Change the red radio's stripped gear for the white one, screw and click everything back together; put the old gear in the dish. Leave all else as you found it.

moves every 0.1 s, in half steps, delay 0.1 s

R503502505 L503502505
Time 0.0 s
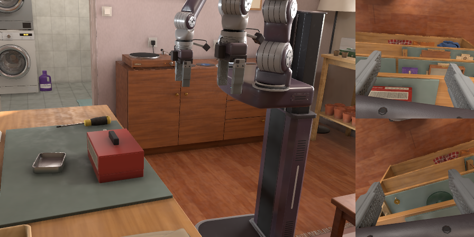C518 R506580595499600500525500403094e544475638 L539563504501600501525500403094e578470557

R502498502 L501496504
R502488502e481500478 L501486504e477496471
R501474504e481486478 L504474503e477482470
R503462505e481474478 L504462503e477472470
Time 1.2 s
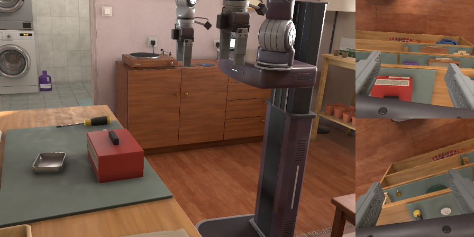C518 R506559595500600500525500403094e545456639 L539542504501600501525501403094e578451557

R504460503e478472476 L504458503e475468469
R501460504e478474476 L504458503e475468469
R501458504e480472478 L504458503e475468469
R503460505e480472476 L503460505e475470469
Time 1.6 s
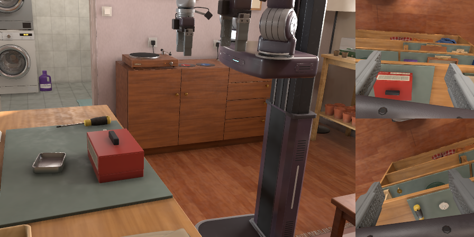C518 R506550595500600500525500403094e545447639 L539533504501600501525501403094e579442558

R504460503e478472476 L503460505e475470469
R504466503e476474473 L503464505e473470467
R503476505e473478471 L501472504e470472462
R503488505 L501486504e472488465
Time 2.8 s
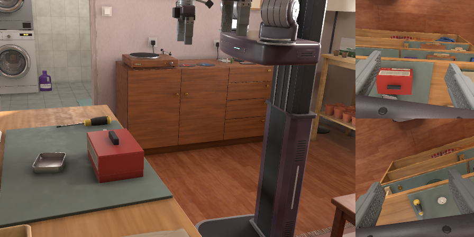C518 R507541595500600500525500403094e544436638 L539524504501600501525500403094e578431556

B521527492
R492504497 B527535490
B531541488
B535546486
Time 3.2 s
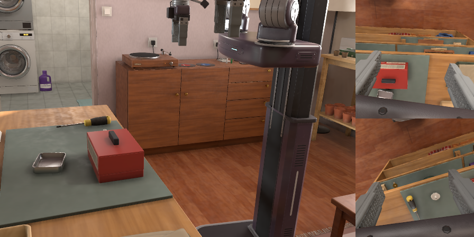C518 R500541583499600500523500403094e538437626 L530524491501600501523500403094e570431543

B539551486
B540553486
B542556485
B542555485
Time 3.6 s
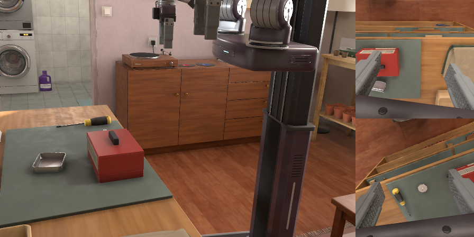C518 R488541561500600500519500402094e526438602 L514525468501600501519501402094e555432517

B541554485
B538549486
B534544488
B530539490
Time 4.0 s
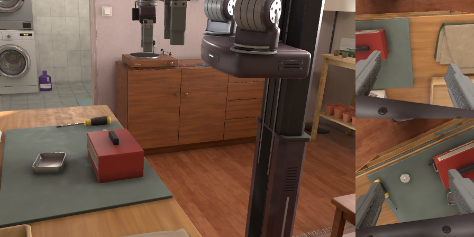C518 R474541540500600500514500401094e515438579 L497525446501600501515501401094e540432494

B524532491
B518525493
B512516496
B505507498
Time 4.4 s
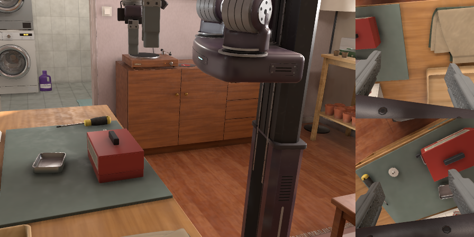C518 R466541528500600500512500401094e507438565 L486525433501600501512501401094e530432479

hold
hold
hold
hold
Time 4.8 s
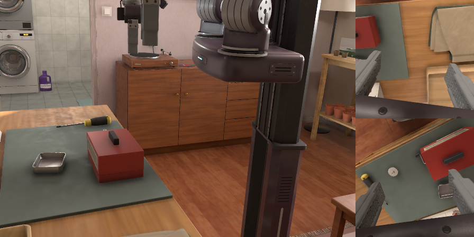C518 R466541529499600500512500401094e506438563 L486524434501600500512500401094e528432477

hold
hold
hold
hold
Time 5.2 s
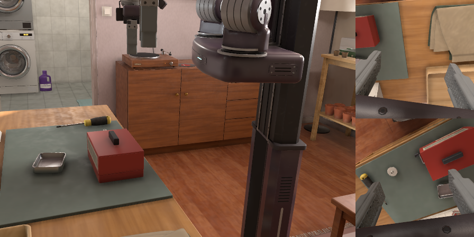C518 R466541528500600500512500401094e506438563 L486525433501600501512501401094e528432477

hold
R495506507500498502500
R477524516501492506500
R453546534503484515500
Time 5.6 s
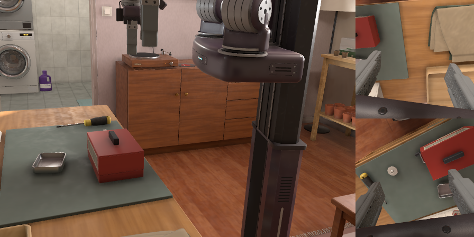C518 R464544529498600500514500401094e504439563 L486525433501600501512501401094e528432477

R432568553504474521500
R425590566504464523500
R433604571500452524500
R452610567494442521500e421556510 Le500502500
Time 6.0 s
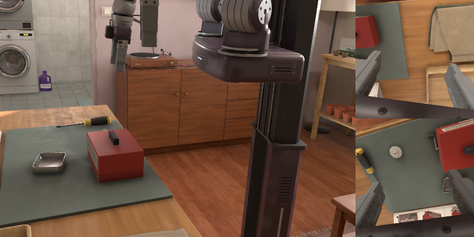C518 R450559539485599500534506406094e496444562 L486525433501600501512501401094e528432477

R479604541486432520500e422558517
R504588501476420520500e434562519
R522562465468416519500e452558516
R544542449464420518500e459554515
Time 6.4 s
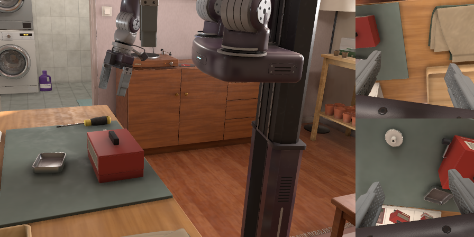C518 R448582543478594473581502441094e477460565 L486525433501600501512501401094e528432477

R556524449463434514500
R557512455466448510500
R544504469475466506500
R525498484485482503500
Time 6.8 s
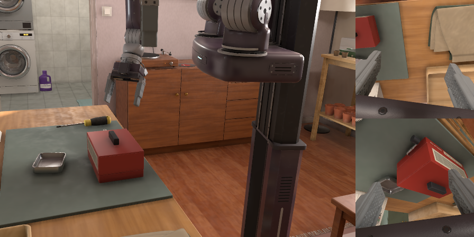C518 R457585534486584448596500474094e473467567 L486525433501600501512501401094e528432477

hold
R504498501
hold
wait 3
R504498503
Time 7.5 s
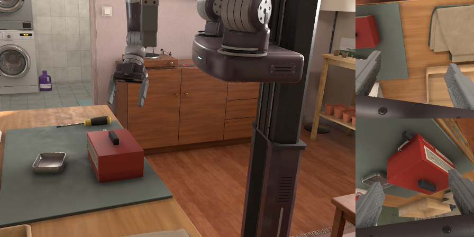C518 R459585533488582444598500478094e471469568 L486525433501600501512501401094e528432477

hold
hold
hold
R500512502504488501479 L495512517500508500497
R496528501508476499460 L487530536500520500490
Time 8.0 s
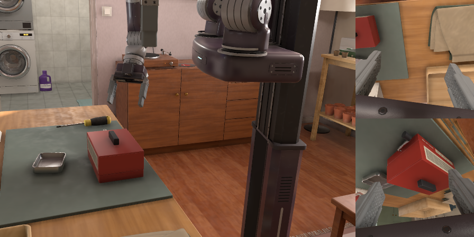C518 R459585533488582444598500478094e471469568 L486525433501600501512501401094e528432477

R493540503512470500471 L478550557500532500500
R493544505514466500467 L471564574500540500492
R495544503514464500500 L469574586500544502500
R493544503514466500479 L468578592500548502493
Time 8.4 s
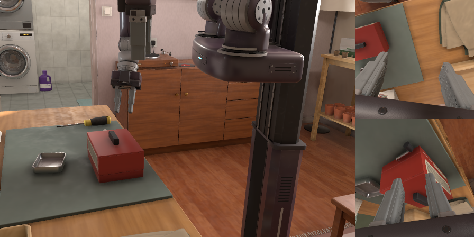C518 R458595533501587451600501503021e466476565 L480537446502600500487500401076e522435478

R493540505514468500500 L466578591502550502500
R495534505512472500500 L466578591502550502492
R498518502508484501500 L466578591502550502500
L466578591502550502493
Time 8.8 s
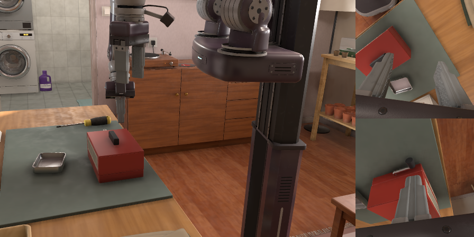C518 R456602534510591459597500523000e463481562 L473552463501600500457500410061e513439480

R502498502 L464578591502548502500
L465580593502548502492
L463580593502550502500
L464578591502550502494
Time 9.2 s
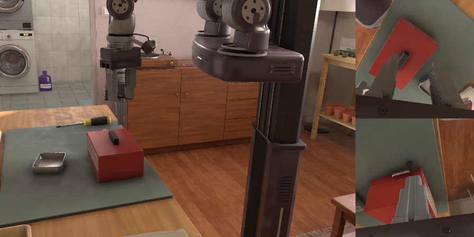C518 R456603534510591461597500525000e463482562 L465569481502600499428500431046e497449487

L467580582502546502500
L473580570501538504500
L484568544504522503500
L495552519
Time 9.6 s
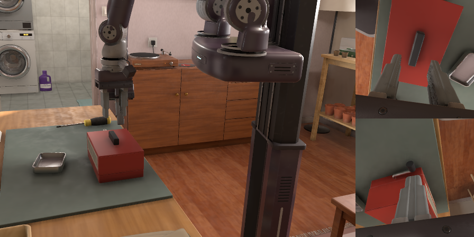C518 R456603534510591461597500525000e464482562 L458589500501600499408500460040e483466499

L499528504502502502500
hold
hold
hold
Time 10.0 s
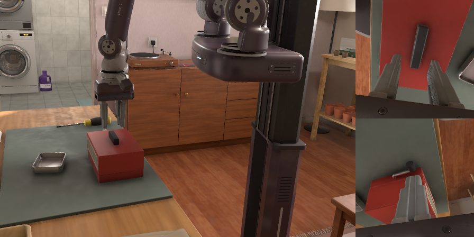C518 R456603534510591461597500525000e463482562 L457594501500600500408500461040e481470499

hold
L500500500
R502498498
hold
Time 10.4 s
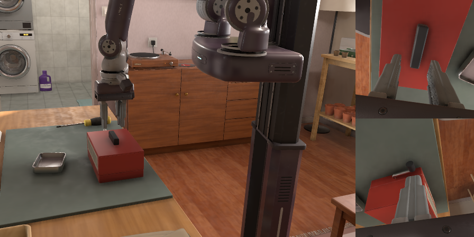C518 R456603534510591461597500525000e463482562 L457594501500600500408500461040e481470499

R502498498
hold
hold
R502514488 L500510502
R502530476 L498524502
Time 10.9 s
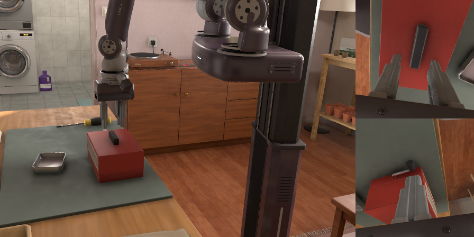C518 R456603533510591461597500525000e464482561 L457594501500600500408500461040e481470499

R501540470 L498530500500502500500
R499538471 L498528500
R500532480500500500500 L502526500
R502524490 L502522500500500502460
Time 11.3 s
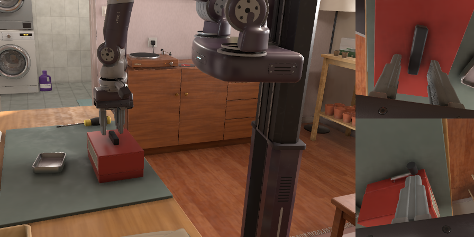C518 R456611528510591461597500525000e463490556 L456600501500600500407500462040e478475499

R502520498 L504512501
R504518501 L502502502
R502512500
hold
